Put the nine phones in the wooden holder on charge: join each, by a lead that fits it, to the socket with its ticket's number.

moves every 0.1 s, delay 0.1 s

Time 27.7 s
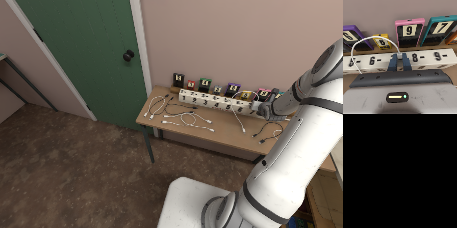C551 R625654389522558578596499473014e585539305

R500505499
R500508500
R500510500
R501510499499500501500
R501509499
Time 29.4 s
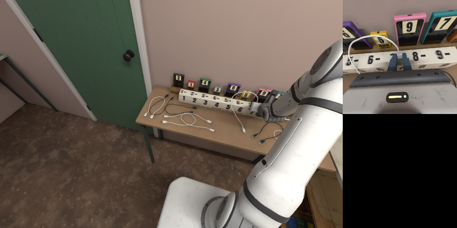C551 R626656388522559578596500473014e586540306

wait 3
R500500500
hold
hold
R497493490
R495486481499500499500
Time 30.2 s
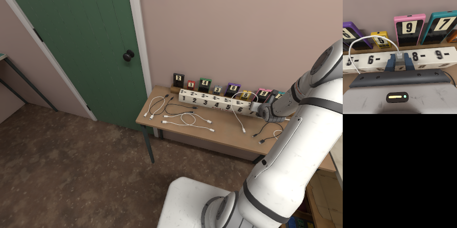C551 R626656388522559578596500473024e586540306

R493482476494500498500
R493486478487501496500
R494490481483501496500
R494493483482500496505
R494496485481499497500
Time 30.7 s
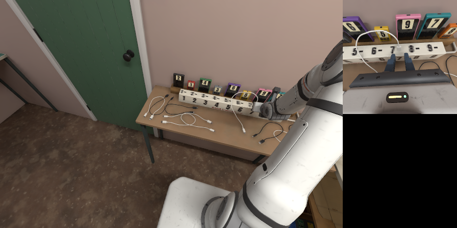C551 R623649378525569568596492473024e579531297

R492499487481499498500
R492502489481499499500
R491503489481499500497
R491505490481499501500
R491506491481498501500
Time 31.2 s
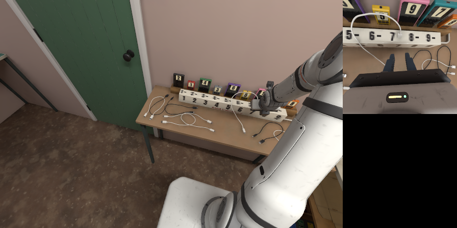C551 R619649371527586542596480479029e573527294

R492508493481498501500
R492508493481498502500
R492509494482499503500
R492508494482499503500
R492509494482499504500
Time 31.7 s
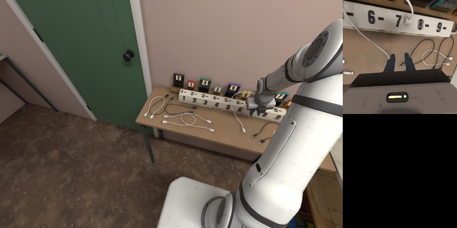C551 R614652367523596512597478490026e572531301

R492508494482498504500
R493509495482498505500
R492510495482499506500
R493510495482500506500
R493510495482500506500
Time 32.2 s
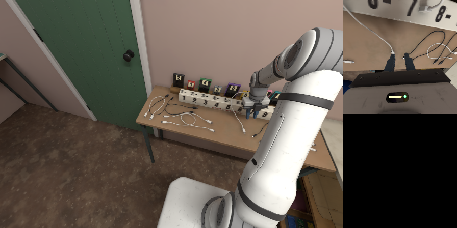C551 R610657365515597481599484499026e574539312

R493511496482500507500
R494513497483500507500
R496514498485500507500
R497513498487500506500
R499509498490500504500
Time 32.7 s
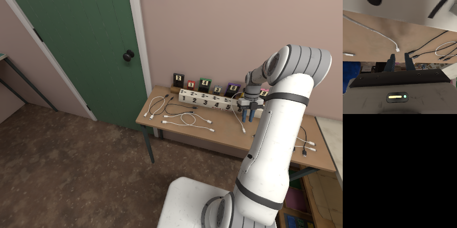C551 R607663363504588452600496502026e577553324

R499506499494501502500
R500503499
R500501499499500501500
hold
R500500500
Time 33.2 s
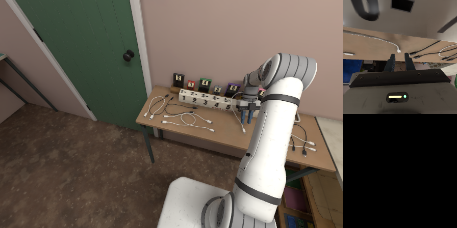C551 R607666362500583444600501501026e579559329

R500502498
R498510488499496500500
R497519479498492499500
R497517483498493499500
R499511492
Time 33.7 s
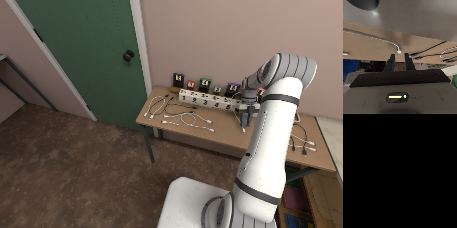C551 R606670358504582442600501507026e579559329

hold
hold
hold
R500500500500500500485
hold
hold
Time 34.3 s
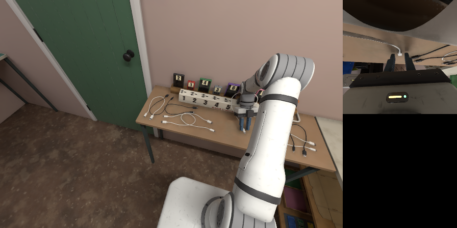C551 R606673356505581442600500510026e579560329

hold
hold
hold
R500502500
R500506500
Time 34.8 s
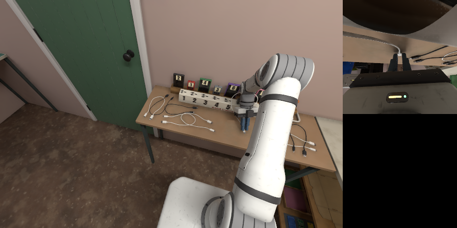C551 R606673356505581442600500510012e579560329

R500508500
hold
R500501499
R500499499
R500498499500500500494
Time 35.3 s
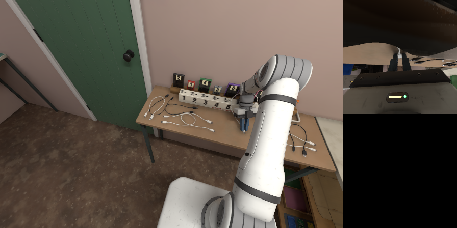C551 R606675356505581442600500510012e579561330

R500497499500500500494
R500498500500500500494
hold
R500500500
hold
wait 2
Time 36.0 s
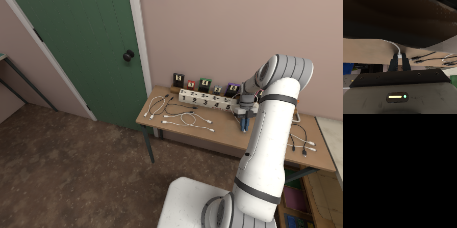C551 R606674356505581442600500510011e579561330

R501495500504502505500
R501490500508505511500
R502486499512509516500
R501487499515510519500
R502487501517511519500
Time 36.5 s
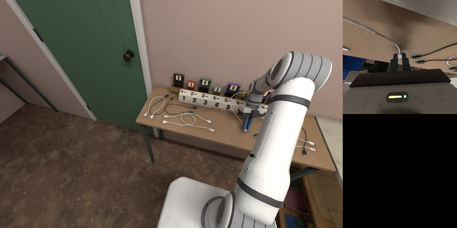C551 R607670356487587453599516502011e583556325

R503486501518511518500
R504486502519512517500
R505487502521512516500
R505487501521512514500
R505487501522513511500
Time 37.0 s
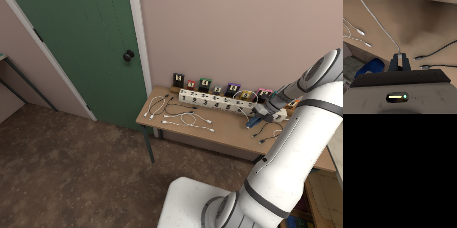C551 R608664356453588490588546494011e593549312

R506487502522514509500
R507487502523515508500
R508486502523516505500
R509485503522517502500
R510483504521517499500
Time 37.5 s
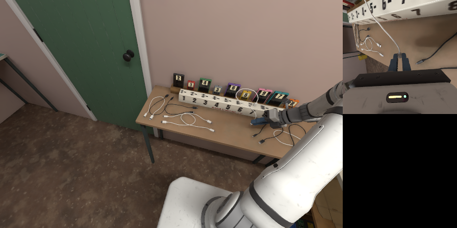C551 R612658357446576537580560494011e599542298

R512483504521518495500
R513482504519518491500
R514481503517518488500
R516479505514518484500
R518478506511518481500
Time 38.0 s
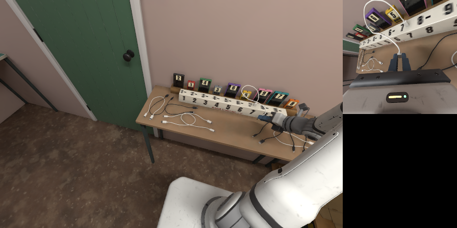C551 R618649359473562574585552488011e596534287

R521474506508516479500
R524470507506515478500
R529465509503514478500
R532462512502512480500
R534464519501508484500
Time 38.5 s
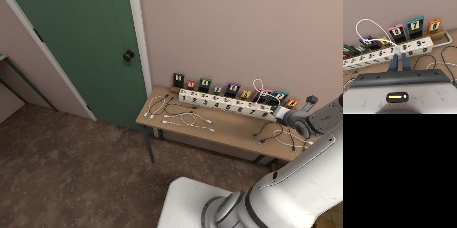C551 R631633363517555582593520468011e583525281

R534470527500504488500
R530482537499499493500
R524495544498496496500
R521507547497494498500
R519512546496493498500
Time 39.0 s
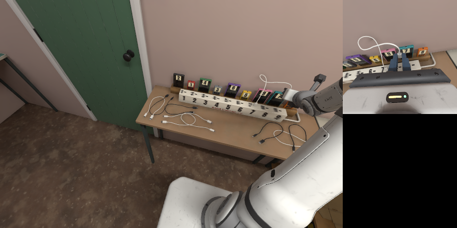C551 R646624381526553581594505467011e582526285

R521513537495494498500
R523513526496497498500
R519511513497499499500
R513509504498500500500
R507505500
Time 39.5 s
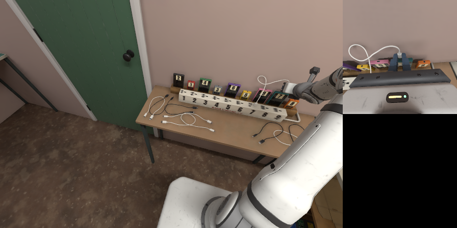C551 R656630395522558579596500473011e592537297

R503504499
hold
hold
hold
hold
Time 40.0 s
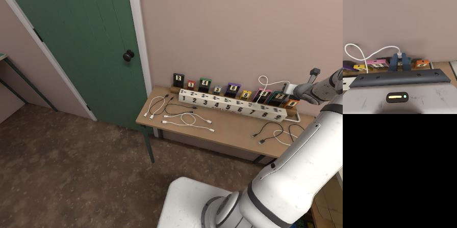C551 R657631395522558578596500473011e594538298

R500503500
R500507499
R499508499
R499506499
R499505500
R500506501
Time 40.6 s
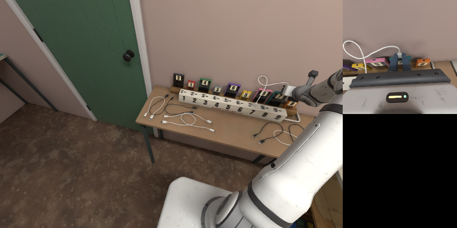C551 R657634395522558579596500473011e595539298

R500508501499500500500
R499510500
R499510500
R500510500
hold
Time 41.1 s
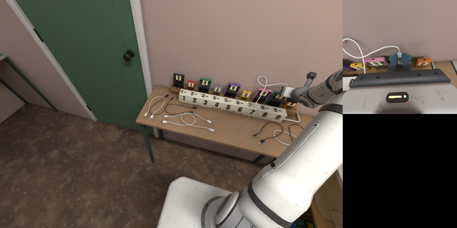C551 R657636395522557579596500473011e595540300

R500507500
R500504500
R500500500
hold
hold
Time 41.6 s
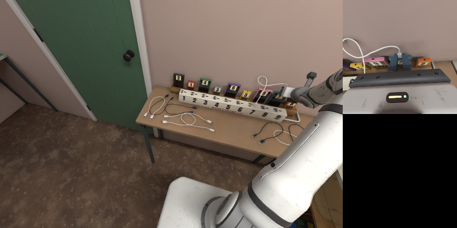C551 R657636395522558579596500473011e595540299

hold
R500499500500500500515
R500499500500500500510
hold
R500500500
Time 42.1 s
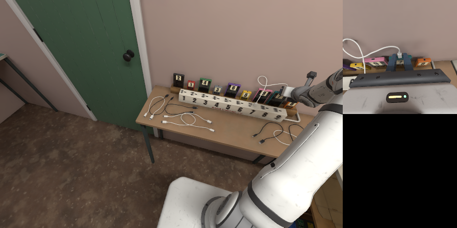C551 R657636395522558578596500473023e595540299

hold
hold
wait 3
R497492489
R493485477500500502500
R489480464502501509500
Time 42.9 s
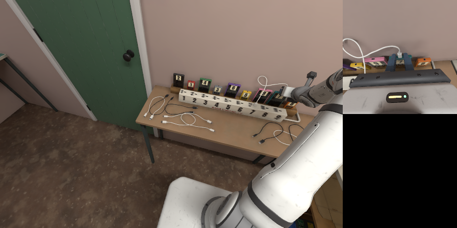C551 R657635393522558578596500473021e594539298

R486482458502502516500
R487487457501502521500
R486492459499502523508
R487500464496502524500
R488506469494501524500
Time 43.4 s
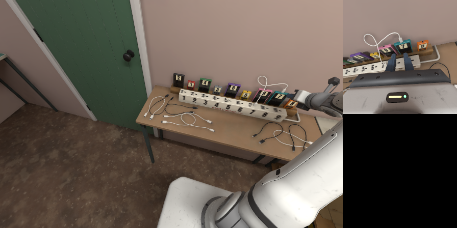C551 R650627374508561579592526470021e590529284

R488512474492501523500
R488516477490501522500
R489517481488501521500
R490518483486500520500
R490519484485500518500
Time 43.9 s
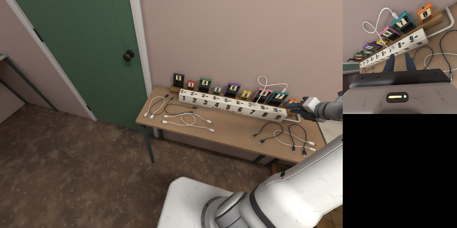C551 R644633360484571569574555461029e594530281

R490519485483500517500
R490519486482501515500
R491520487481501514500
R491520488480501512500
R492520488478500510500
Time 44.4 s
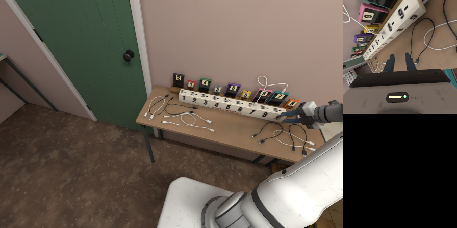C551 R639643352462580546556560443029e601536286

R492519489478500508500
R492519490478501507500
R491520489477501505500
R491521489476500504500
R491521489476500502500
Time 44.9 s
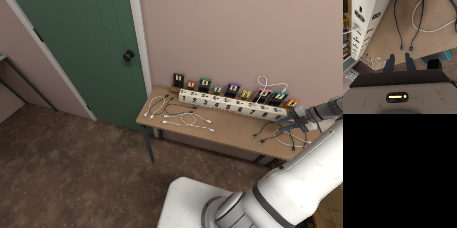C551 R634652346451586513548540422029e606545295

R492521490477501501500
R493520492479501500500
R495519494482500499500
R497515496487499499500
R498510498492499499500
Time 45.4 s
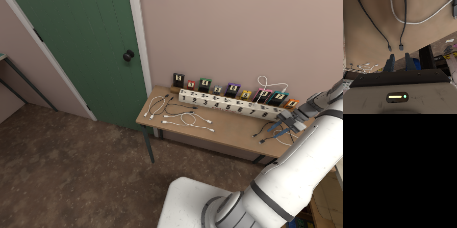C551 R631663342449584480547508412029e608555305

R499505499
hold
hold
hold
R490510495499500501500
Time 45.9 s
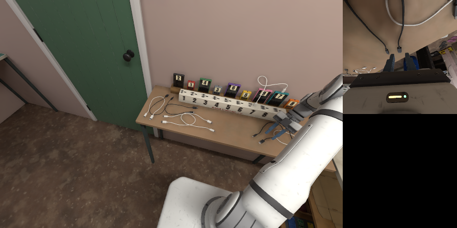C551 R630666341450583474547501412029e608558308

R482519491499500502500
R485521492499500502500
R494516497
R499510499
R500505500
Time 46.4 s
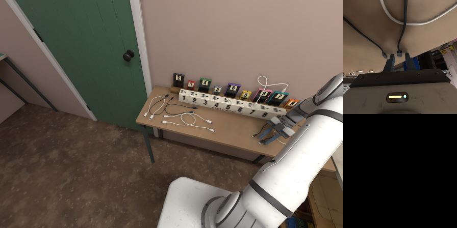C551 R625674339448581473547501412029e609560310

R500502500
hold
hold
R500499500500500500471
hold
hold
